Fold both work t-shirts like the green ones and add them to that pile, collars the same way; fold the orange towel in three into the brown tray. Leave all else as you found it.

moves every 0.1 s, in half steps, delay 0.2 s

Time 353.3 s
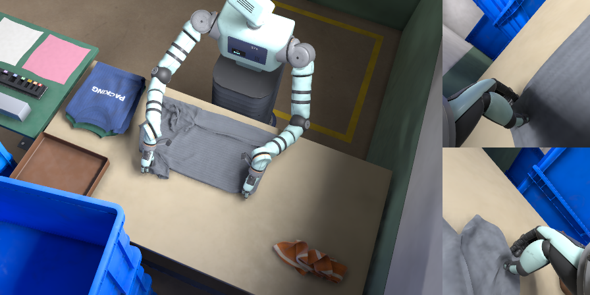C562 R439967467500600500463500407017t512522605i518551605m503551605e451919562 L550967441500600500538500593016t512479605i518451606m503449605e610937514

Rt500507500i500494500m500494500 Li500505500m500505500
Rt500507500i500494500m500494500 Li500506499m500505500
Rt500508500i500493499m500494500 Lt501500499i500506498m500505500
R500504500t501503499i500493498m500494499 Lm500506500
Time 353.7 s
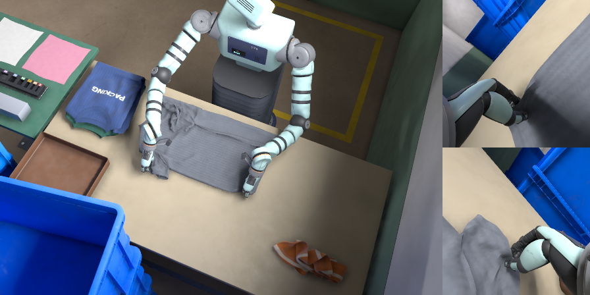C562 R439966467500600500463500407007t512527605i518546606m503545606e451919562 L550967441500600500538500593006t512474605i518456606m503455605e610937514

Rt501511497i499494498m500496498 Lm500506500
Rt503523492i498487495m501492496 Lt501485496i499506497m501502498
Rt504533486i497482491m501490494 Lt503474491i498512494m501504496
Rt505535483i497480489m501489493 L502504502t504467486i498517491m501506495
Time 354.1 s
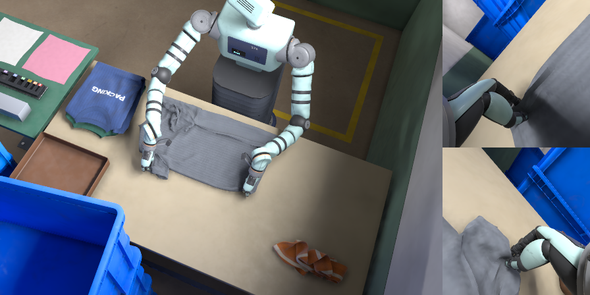C562 R439966467500600500463500407001t512528606i518542605m503542606e451919562 L550967441500600500538500593002t512476604i518460605m503461605e610937514

Ri496480489m500488493
hold
Lt504470486i498519490
Li498520489m500508495
Lt504469485
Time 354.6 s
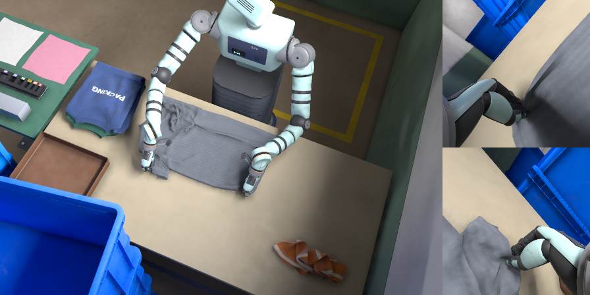C562 R439966467500600500463500407000t512529605i518541605m505542606e451919562 L550967441500600500538500593000t512471604i517459605m504460605e610937514

hold
L500506500
hold
L502504500
hold
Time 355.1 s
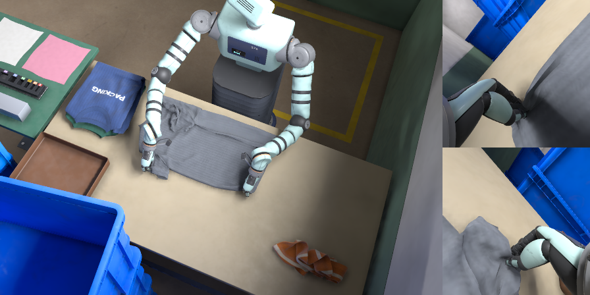C562 R439966467500600500463500407000t512529605i518541605m505542606e451919563 L550967441500600500538500593000t512471604i518459605m502460604e610937514

R500506502
hold
R500504502
hold
L502506500
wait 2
R497496496 L502500502500498500500
R493486489 L504496502
R492476483 L503490504
R494466485 L505482509
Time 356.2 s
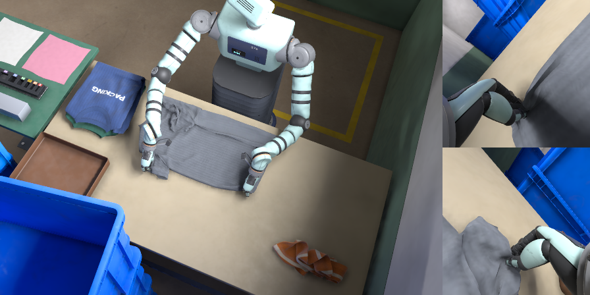C562 R439966467500600500463500407000t512530605i518541605m505542606e451918562 L550967441500600500537500593000t512471604i518459605m502460604e610937514

R495458489 L505478511
R497452492498500502500 L505476511
R498450498 L504476513498500500500
R503446506 L504478515498500502500
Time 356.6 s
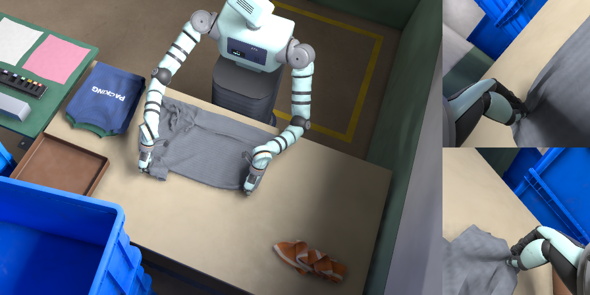C562 R437960463500600500463500407000t512530605i518541605m505542606e452914559 L550965442500600500537500593000t512471604i518459605m502460604e611938514

R509442523500502500500 L506478515496500501500
R515440538 L508478517496500501500
R518442549 L508480519496500503500
R522446553 L507482521494500503500
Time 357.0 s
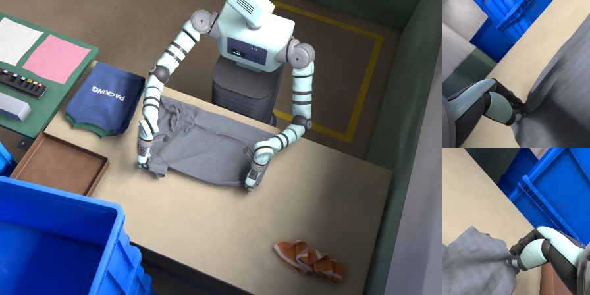C562 R437949464500600500462499407000t512530605i518541605m505542606e448912560 L551960445499600498537502593000t512471604i518459605m502460604e613938515

R523452557502498500500 L509486521494500501500
R525456559502496500500 L509486521496500501500
R527464562500494498500 L509488523496500501500
R526470564e471496541 L509490525494500501500
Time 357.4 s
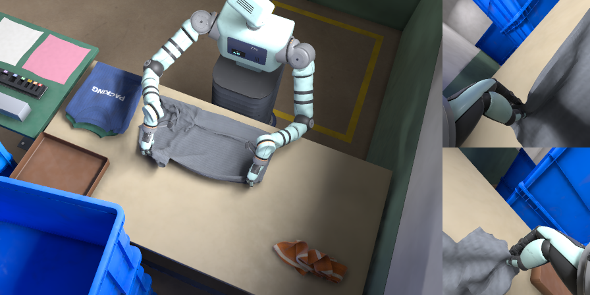C562 R442937475499600499462499407000t512530605i518541605m505542606e441913568 L553957449497600493537507593000t512471604i518459605m502460604e616940518

R526480566502496498500e473498541 L511494526494500503500
R528490568502494498500 L511496526496500503500
R530494570502494498500 L509500525496500501500
R530496570502494500500 L509500523494500501500
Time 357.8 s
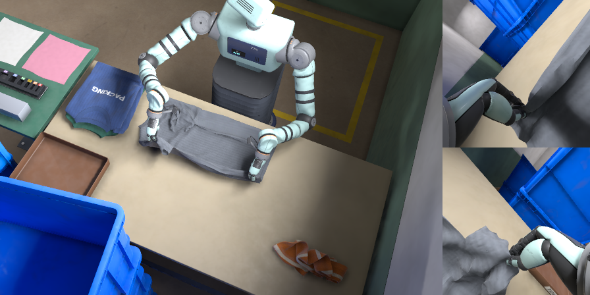C562 R447931489499600499466499406000t512530605i518541605m505542606e435913578 L555955453496599489537512592000t512471604i518459605m502460604e620943522

R530500568502494500500 L509500523494500501500
R530504568502494498500 L509502523496500503500
R528514568500494498500 L510504519496500503500
R526524566500494498500 L510506519496500501500
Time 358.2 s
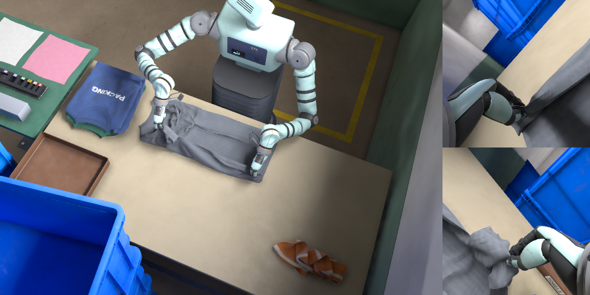C562 R453931503499600499470499405000t512530605i518541605m505542606e430913589 L557955458494599485537516592000t512471604i518459605m502460604e623946526

R526532564502494498500 L508508519494500501500m502508496
R525536559502494498500e502522549 L506508519494500503500
R525540558502494500500 L508510517494500503500
R523546555 L510512517m499509495
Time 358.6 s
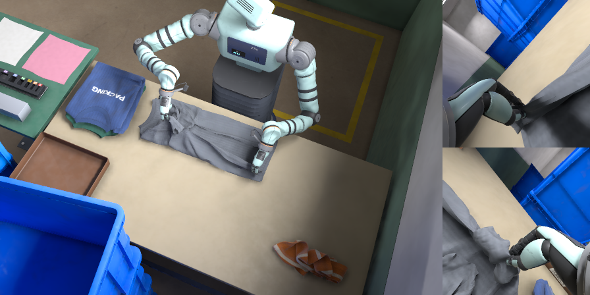C562 R459936518500600499474499403000t512530605i518541605m505542606e427915601 L558957462492598481536520591000t512471604i518459605m503460604e627948531

R519548543500496500500 L506512515496500501500
R512546530500496500500 L505512511496500501500
R506544517 L503510504496500501500
R503542506 L502510500
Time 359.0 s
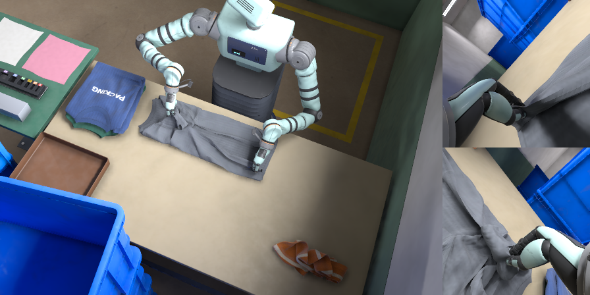C562 R464946529499600499478499403000t512530605i518541605m505542606e429921612 L560960466491597477536525590000t512471604i518459605m503460605e630949536

R502536502 L500508500
R502532502 L500506500
R502526502 L500504500
R502520502 L500502500
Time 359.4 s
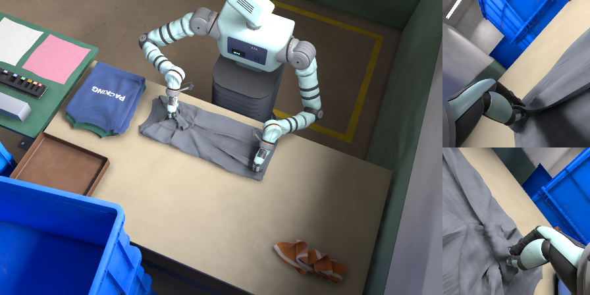C562 R464956531499600500479499402000t512530605i518541605m505542606e432926617 L560963466490596475536526590000t512471604i518459605m502460605e631950538

R502510502
L502500500
hold
hold
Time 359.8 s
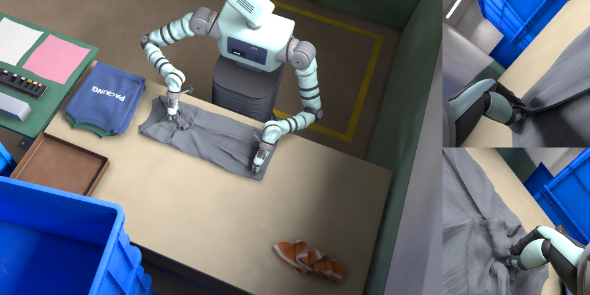C562 R465961531499600500479500402000t512530605i518541605m505542606e433928618 L560964466490596475536526590000t512471604i518459605m502460605e631950538

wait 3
Rt504530486i497483492m500491495 Lt504473488i498517491m502505496
Rt502512494i499499498m499504498 Lt502489496i500501499m501494500
Rt501491499i500517501m499516500 Lt501509500i500483501m500480502
Rt501483499i500520500m498522500 Lt501517500i500480500m500477501
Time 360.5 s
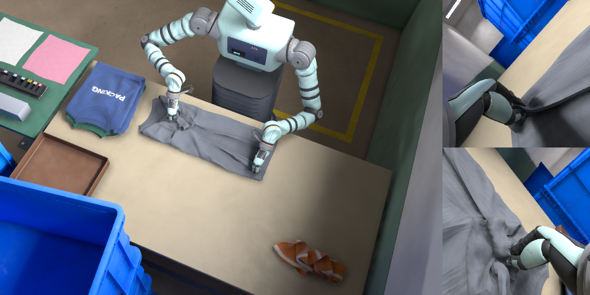C562 R465961531499600500479499402000t512530605i518541605m507542606e433928618 L560964466490596476536526590000t512470604i518458605m502460604e631950538

Rt501479500i499523499m498519500 Lt500521501i499476499m501481500
Rt500487500i499514499 Lt500513500i500486499m501489499
Rt500495500i500507500 Lt500504500i500494500m501496500
Ri500501500
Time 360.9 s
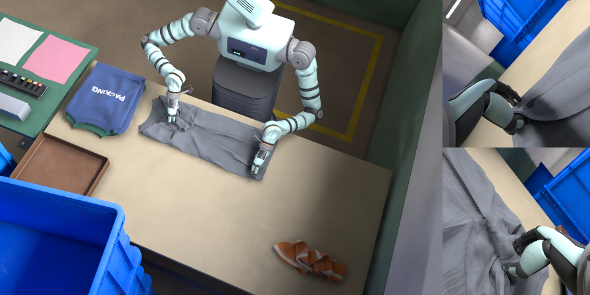C562 R465961531499600500479500402038t513513604i518564605m504564605e433928618 L560964466490596475536526590039t513487604i517435605m503436605e631950538

Rt500501500
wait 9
R500492502 L502490502
R500478500e502482500 L502476502e484492512
R502460500e504462500 L500460500e471480525
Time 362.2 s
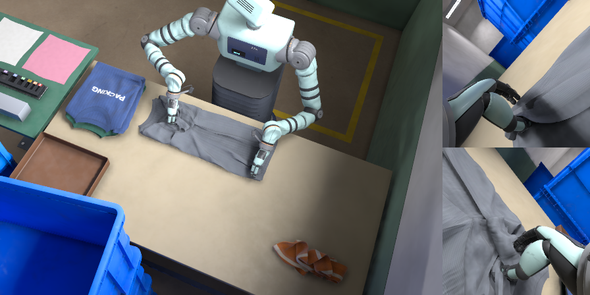C562 R465961531499600500479500402040t513513604i518565605m503565605e433928618 L560964466490596475536526590040t513487604i518434606m504434606e631950538

R502448502e502448502 L500448502e469468526
R501444504e500446500 L501444504e471466523
R502448502e500448500 L502448502e473466519
R502456500e502452500 L500458500e478464517
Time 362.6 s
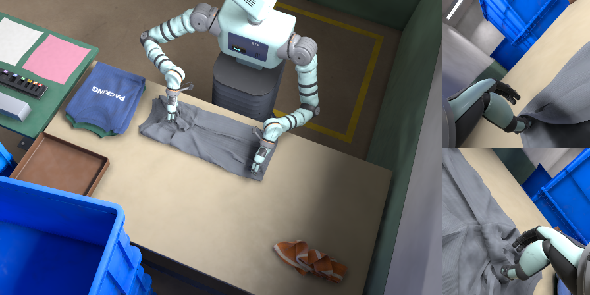C562 R464953531499600499479499402040t513513604i518565605m503565605e433921618 L560956466490596475536527590040t513487604i518434606m504434606e626946542

R502460500e504456502 L500462500e480464518
R502466500e506458503 L502468502e479466520
R502480502e507466505 L502480502e481470522
Le482488516
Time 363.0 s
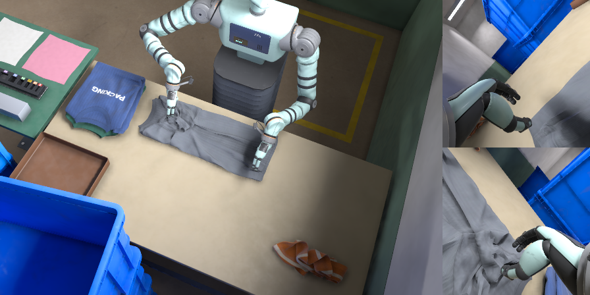C562 R465943531499600500479499402040t513513604i518565605m503565605e434910619 L560946466490596476536526590040t513487604i518434606m504434606e621938546

hold
L502500500
R500494498
hold
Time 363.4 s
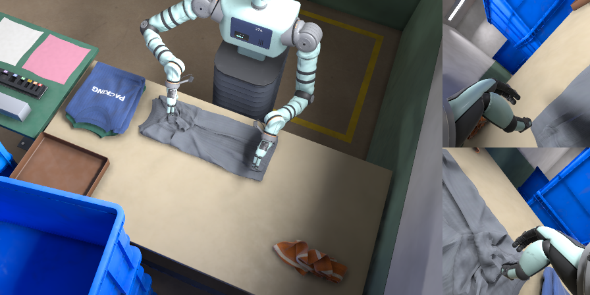C562 R465941532499600500479500402040t513513604i518565605m503565605e435906619 L560944466490596476536526590040t513487604i518434606m504434606e618935549

hold
R511496495500496500500 L501494510500504498500
R520496486500492500500 L498494518502508498500
R529496477500490500500 L495494524502512498500
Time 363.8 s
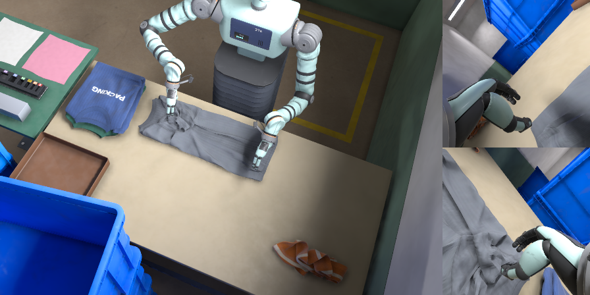C562 R465941531499600500479500402040t513513604i518565605m503565605e435906619 L560944466490596476536526590040t513487604i518434606m504434606e618935549

R536496472500486500500 L494496532502516496500
R545494465500482500500 L493494539502520496500
R551494460500480500500 L492492545504524497500
R556494454500478500500 L492492549505526495500
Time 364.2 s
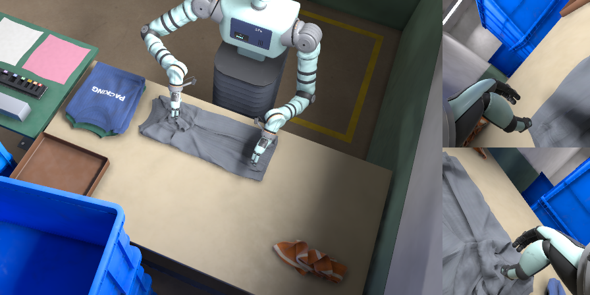C562 R470941526500600500486500401040t513513604i518565605m503565605e436907613 L558944471490597478544524586040t513487604i518434606m504434606e620935550

R560494453500476500500 L489494553505528495500
R560496451500476500500 L489494555505530495500
R560496451498478498500 L489492555507530495500
R560494451498478498500 L489492555507528495500
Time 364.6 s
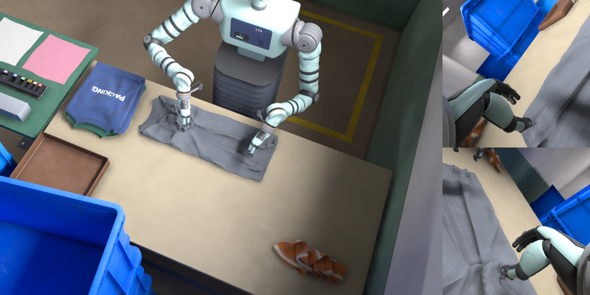C562 R482941516499600500503501400040t513513604i518565605m503565605e441909600 L556943482490598482561520577040t513487604i518434606m504434606e624935552

R560494453498476500500 L489492555505528495500
R560494453500476500500 L489492553505528495500
R558494451500476500500 L487492553507528495500
R558494453498476500500 L487494555507528493500
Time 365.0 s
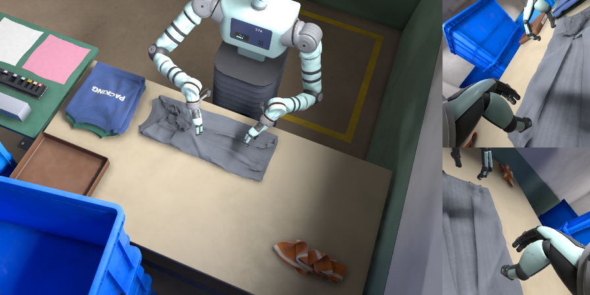C562 R497941504500600500523500403040t513513604i518565605m503565605e450909583 L553942495492599489579514560040t513487604i518434606m504435606e629934551

R560494453498476500500 L487494555505530493500
R560496453498476498500 L487492555505530495500
R558494453498478498500 L489492555507528495500
R556494454500478500500 L490492551507526495500e497496490
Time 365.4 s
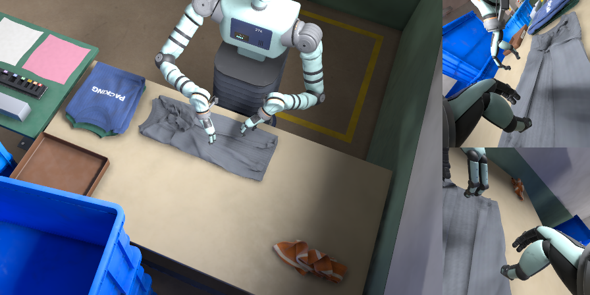C562 R509940494499600501539501408040t513513604i518565605m503565605e456907573 L551941506495600493589508544040t513487604i518434606m504435606e630932550

R552494458500480500500 L488494547505524495500
R545494465498482500500 L489494541502522496500
R536496472498486500500 L492494535502518496500
R527496479498490500500 L493494527504514497500
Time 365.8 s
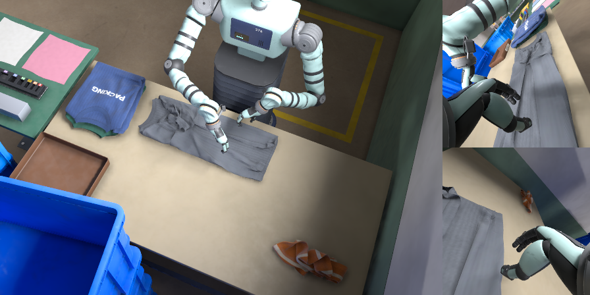C562 R521940483500600501554501416040t513513604i518565605m503565605e467903562 L548940517498600498597503526040t513487604i518434606m504435606e630931548

R520496484498492500500 L495496522504510499500
R511496493
R502496500 L499496506500502500500
hold
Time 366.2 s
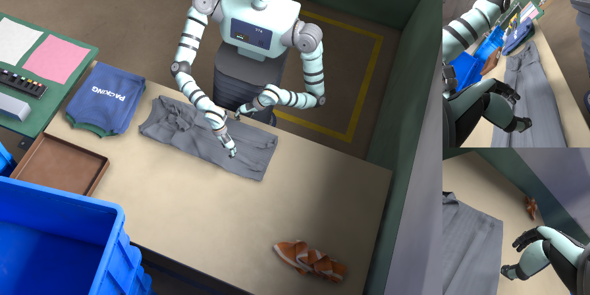C562 R528940478500600500561500421040t513513604i518565605m503565605e474900557 L547940523500600500599500515040t513487604i518434606m504435606e630931545

hold
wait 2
L500498502
R498496504
hold
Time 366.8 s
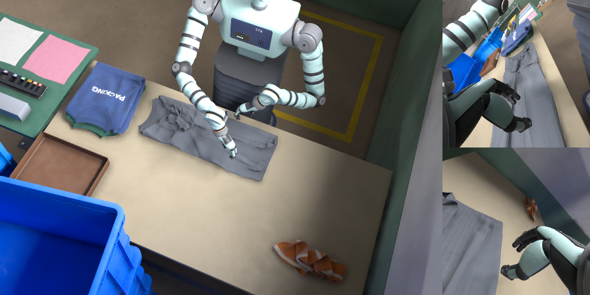C562 R528940477500600500562500421040t513513604i518565605m503565605e475900557 L547939523500600500599500514040t513487604i518434606m504434606e630930545

hold
hold
B500504500
B500515500
B500529500
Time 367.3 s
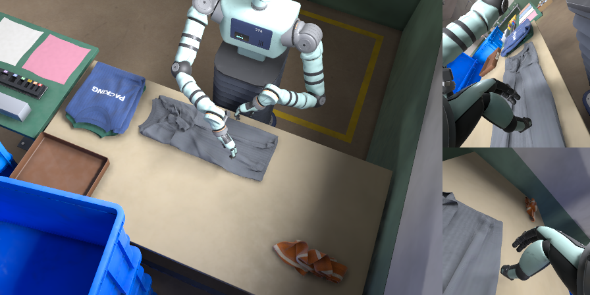C562 R528940477500600500562500421040t513513604i518565605m503565605e475900557 L547940523500600500599500514040t513487604i518434606m504435606e631931545

B501542499
B501551499
B500555500
B500553500
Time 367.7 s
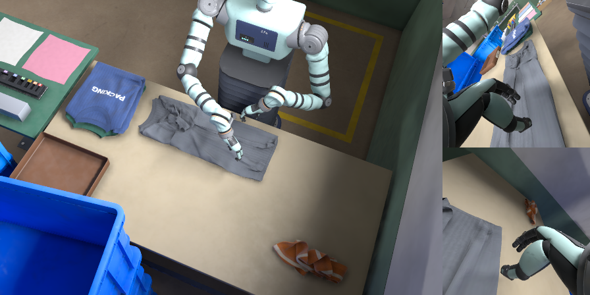C562 R540939472500600500561500421040t513513604i518565605m503565605e491900550 L559939518500600500599500514040t513487604i518434606m504435606e647930538

B501547499
B501535499
B500521500
hold
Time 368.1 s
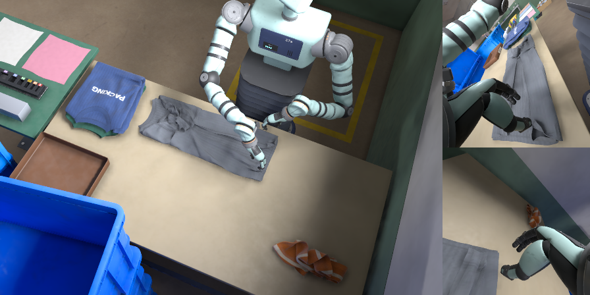C562 R561940464499600500561501421040t513513604i518565605m503565605e506900544 L580940509499600500599501514040t513487604i518434606m504435606e662931532

hold
R495496505
hold
hold
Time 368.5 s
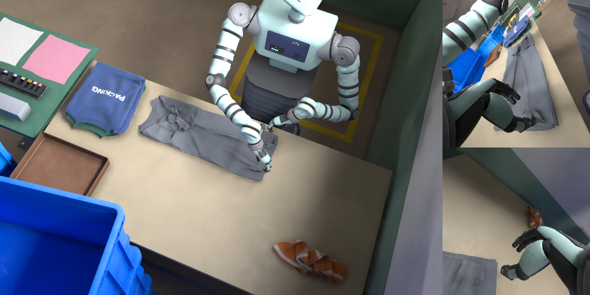C562 R564940462500600500561500421040t513513604i518565605m503565605e511900542 L583940508500600500599500514040t513487604i518434606m504435606e666931529

hold
hold
hold
hold
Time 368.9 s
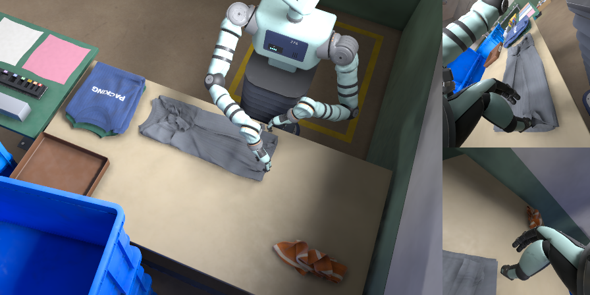C562 R565940462500600500561500421040t513513604i518565605m503565605e511900542 L584940508500600500599500513040t513487604i518434606m504435606e667931530

R498510504500496500500t500501500 L498510504500502500500t500499500i500501500m500501500
R500526502500494500500t500506500i500497500m500498500 L500526502500506500500
R500538500500490500500t500502500i500499500m500499500 L500540502500510500500
R500548500500488500500t500499500 L500548504500512500500
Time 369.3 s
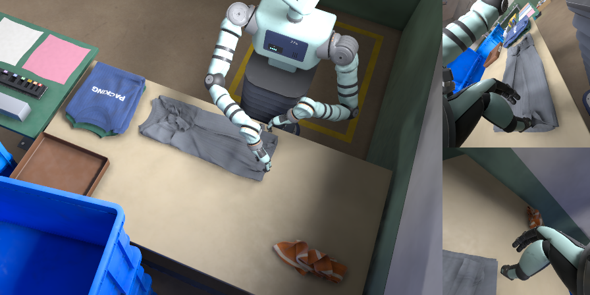C562 R564941462500600500562500422040t513513604i518565605m503565605e512901542 L583941508500600500599500513039t513487604i518434606m504435606e667931530

R498554500498488500500 L500554504498514500500e503510529
R498554502498486500500t500498500 L500554504498514500500e501510526
R498554502500486500500 L500554504500512500500e502508520
R500552500500488500500 L500552504500512500500e500506516
